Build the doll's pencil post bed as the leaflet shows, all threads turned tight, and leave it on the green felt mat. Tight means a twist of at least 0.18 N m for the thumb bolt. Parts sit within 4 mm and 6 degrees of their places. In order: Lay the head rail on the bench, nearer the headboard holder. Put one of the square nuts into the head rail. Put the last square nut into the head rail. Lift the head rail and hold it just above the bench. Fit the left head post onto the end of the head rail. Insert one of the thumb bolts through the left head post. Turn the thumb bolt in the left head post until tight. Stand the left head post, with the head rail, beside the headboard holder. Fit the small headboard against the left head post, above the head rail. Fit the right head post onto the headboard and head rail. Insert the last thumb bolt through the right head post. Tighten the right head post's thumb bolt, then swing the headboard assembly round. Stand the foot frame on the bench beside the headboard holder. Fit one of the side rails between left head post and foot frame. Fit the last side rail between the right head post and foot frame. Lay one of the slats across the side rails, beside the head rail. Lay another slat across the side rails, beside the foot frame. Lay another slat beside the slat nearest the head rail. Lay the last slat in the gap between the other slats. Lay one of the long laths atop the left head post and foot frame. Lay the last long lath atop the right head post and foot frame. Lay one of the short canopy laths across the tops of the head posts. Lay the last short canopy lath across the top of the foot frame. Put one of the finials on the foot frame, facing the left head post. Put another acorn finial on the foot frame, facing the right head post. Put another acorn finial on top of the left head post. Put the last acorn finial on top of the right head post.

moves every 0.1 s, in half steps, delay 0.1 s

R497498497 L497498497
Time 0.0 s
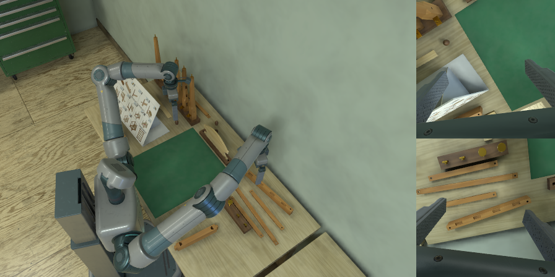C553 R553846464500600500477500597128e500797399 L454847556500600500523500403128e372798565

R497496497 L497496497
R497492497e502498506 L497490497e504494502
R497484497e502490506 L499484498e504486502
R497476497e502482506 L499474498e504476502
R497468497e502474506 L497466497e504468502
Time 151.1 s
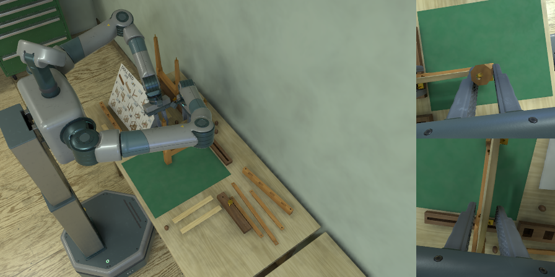C553 R473858541498600499443500582033e491772461 L445849522518594473418499443024e395752608

L492502496
L492502496501500497500
L495502498
hold
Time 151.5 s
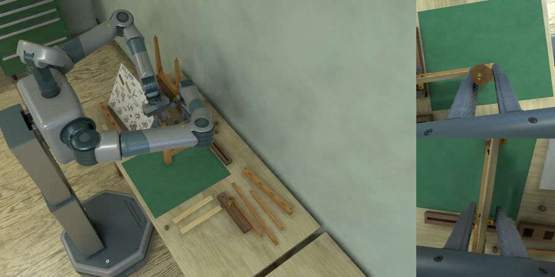C553 R473858541498600499443500582033e491772461 L445850522519594473418500443024e395752608

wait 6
L497498499
hold
hold
hold
R497498499
hold
hold
hold
L497498499500500500524
hold
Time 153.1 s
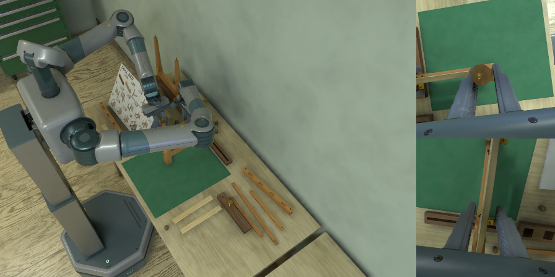C553 R473858541498600499443500582033e491772461 L445850521519594473418501443024e395752608

hold
hold
R497496499 L496496501
R498486501 L495486504
R499466498 L491468510
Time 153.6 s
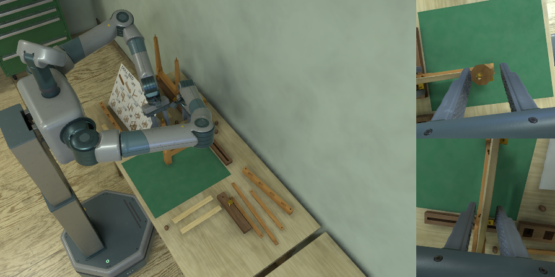C553 R473858541498600499443500582033e491772461 L445849521519594473418501443048e395752608

R501436497500502500500 L485438518
R504416486500506500514 L477406527
R517424456500518500500 L474380534501498502500
R531448424499532498500 L472376537501492504485e441410526
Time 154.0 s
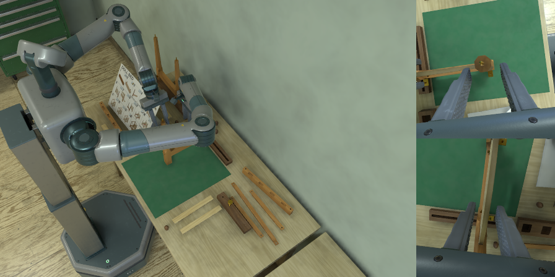C553 R474849540498600499445500583047e492768459 L443839525519594473418501443048e391747610

R543478397499542498500 L482396534503480508500e457420510
R549498384500546500500 L490426527506466511500
R553520378500546500500 L497454522507458514500
R553536378500542500500 L501470521508454516500
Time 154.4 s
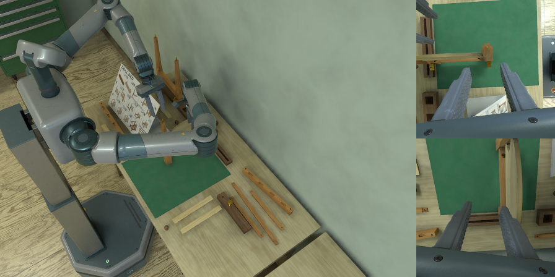C553 R481845524499600499465500594047e495764444 L440823530519596477425499434048e383733613

R552552381500538500500e497520387 L503476520508452516500
R548562386499532498500e492526397 L501478521508452516500
R545572390497528499500e489530405 L501478521510452516500
R545578396499524498500e485538412 L499478522510452516500
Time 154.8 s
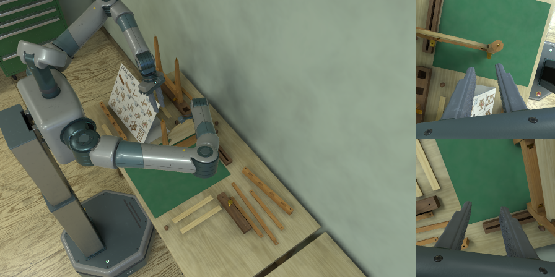C553 R490854505499600500485500599047e495767424 L441819534514598486446496416033e384726610

R548582399500524500500e482536417 L501478521510452516500
R552584400500524500500 L501478521507452514500
R557582402499526498500 L501478521507452514500
R561580405499526498500 L498478520507452514500
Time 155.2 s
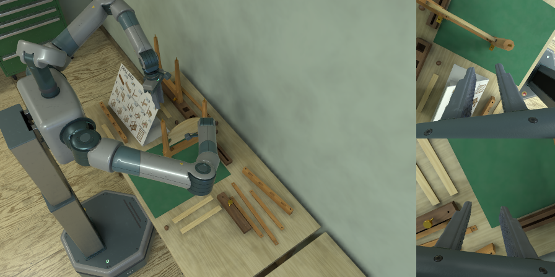C553 R498867489499600500499500600047e492773410 L441816537509599494471496404033e386721605

R566578408499528498500 L498480518507458514500
R568576409499530498500 L496482514506464513500e509480478
R573576410499532498500 L498486511505474509500
R575574411499532498500 L496490508504482505500
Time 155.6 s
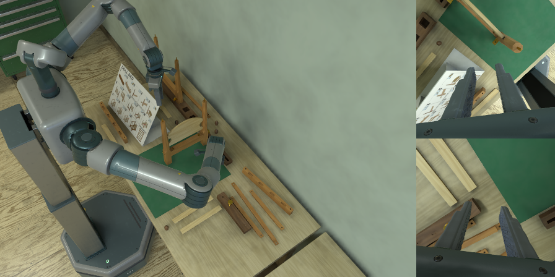C553 R509880474499600500515500599047e488778400 L441813540501600499494499400033e388717601

R576572413499532498500
R575568417499530498500e493522492
R567558429499528498500e496520499
R555546443501522497500
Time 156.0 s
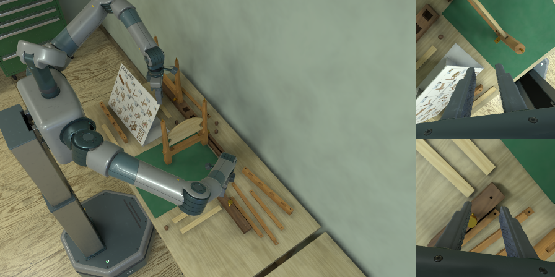C553 R522893459499600500532501595047e486783395 L441812540500600500500500400033e388715600

R542534456501518497500
R529524469499514498500
R518514479 L496500501
R508504493499504498500
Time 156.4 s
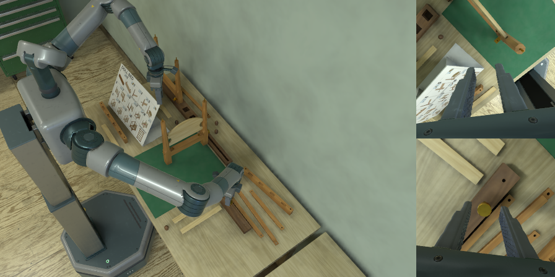C553 R529899452499600500542500591047e485785395 L441812540500600500500500400033e388715600

R501500497
hold
hold
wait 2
R496496501
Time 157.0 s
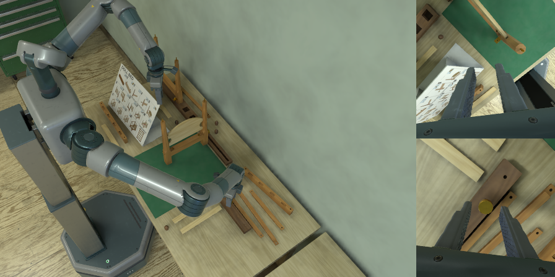C553 R530899452500600500543500590047e485786395 L442812540500600500500500400033e388715600

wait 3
R496510501
R496522501
R496532499
R496530499
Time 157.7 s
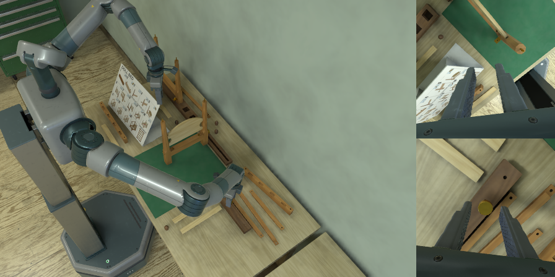C553 R530901452500600500543500590047e485787396 L441812540500600500500500400033e388715600

hold
R496508501
hold
R496498501500500500460
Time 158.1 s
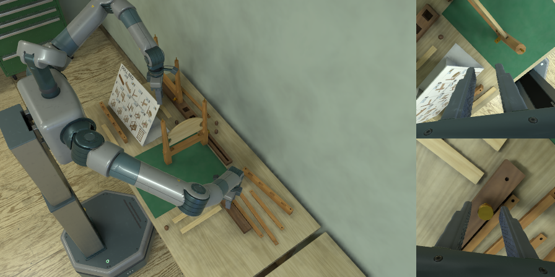C553 R530905452500600500543500590047e485789397 L442812540500600500500500400033e388715600

R498498501500500500460
R498498501500500500460
R498498501500500500475
hold
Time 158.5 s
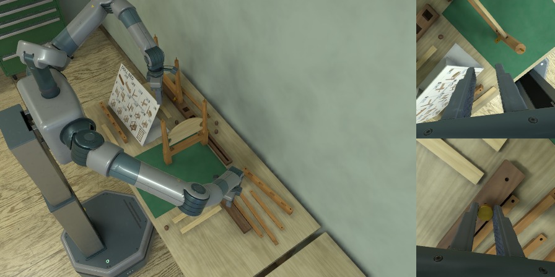C553 R530905452499600500543500590025e485789397 L441812540500600500500500400033e388715600

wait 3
R498484501 L502506499499496498500
R498470501 L510516499501490497500
R498450501 L525534498502482495500
R492438503 L537550496503474490500
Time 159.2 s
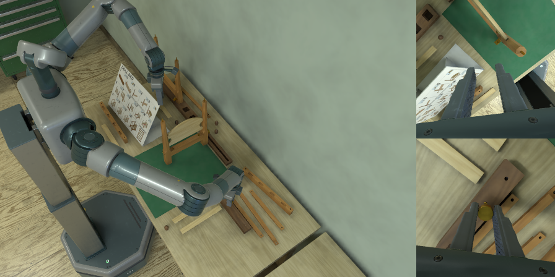C553 R530903452500600500543500590025e485788397 L443814540501600500503500400033e388716600

R477430512503496501500 L551566493502466489500e545528470
R454432526508490504500 L557578493504460486500
R419454547511482509500 L561584494504458486500
R392480560517476511500 L563584493505456484500
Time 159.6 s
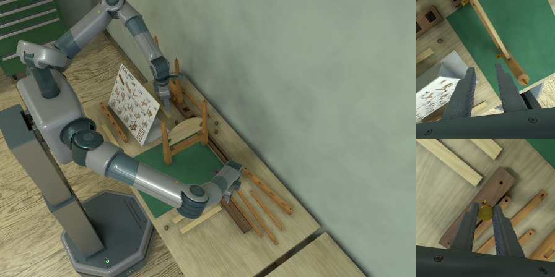C553 R526893454499600502540498592025e485783392 L451825539506600503522502402033e395719595

R370500572520474514500 L563584493503458484500
R365506576524472513500e497510497 L561580494503458484500
R361504577526472514500e497512499 L553572495504464486500
R360502578526474514500 L545560495504468488500e540536457
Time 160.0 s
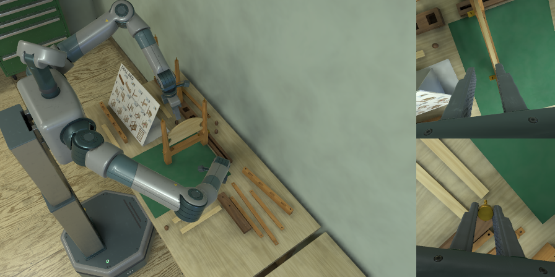C553 R506892466491599512527491596025e483783389 L462839538513599507545501411033e403727588

R357500576529474516500 L532542495503478490500
R357496576530476515500 L520528497502484493500
R359492576532478514500
R360488578533480516500
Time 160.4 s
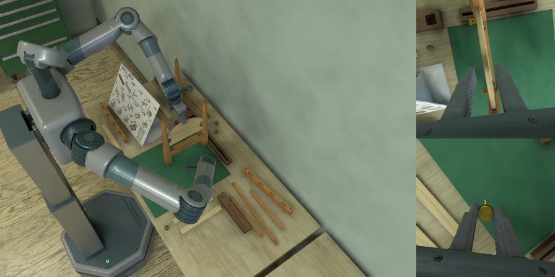C553 R484893478481595525514477596025e482786388 L468846537516598511556500417033e409731583

R360484578535480516500
R360480579537482517500
R362474579539486516500e492536507
R363470581542488517500e493536511
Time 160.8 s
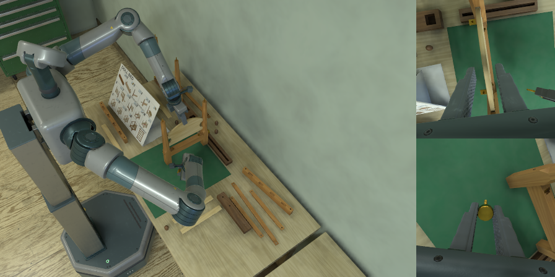C553 R462891491470586540506460591025e481791389 L468847537516598511557500418033e409732582

R365464582544492517500
R368460583546494518500
R377456584548498517500
R385452584548502517500
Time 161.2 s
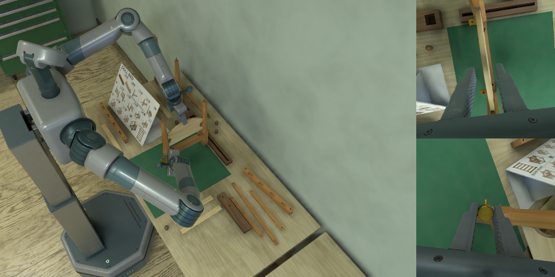C553 R440885504460571558507439579025e480797390 L468847537516598511557500418033e409732582

R399450583548508517500e480562515
R411450579548514517500e478562516
R427450576548518515500e472568516
R437454570545522514500e456582507
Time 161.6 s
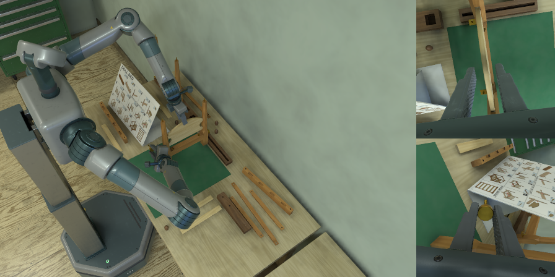C553 R425878517457548576517422560025e476807392 L468847537516598511557500418033e409732582

R452458563540524512500e434600491
R462464555536524511500e415606480
R474470549533528510500e401608475
R485476543530532509500e390606476
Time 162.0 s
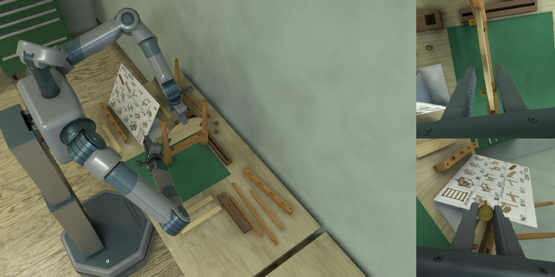C553 R417872527464527589529412538025e467822391 L468847537516598511557500418033e409732582

R494482538530536509500e378602478
R503490533528540507500e371598481
R509496526525542506500e368590486
R517506518523546505500e368580490
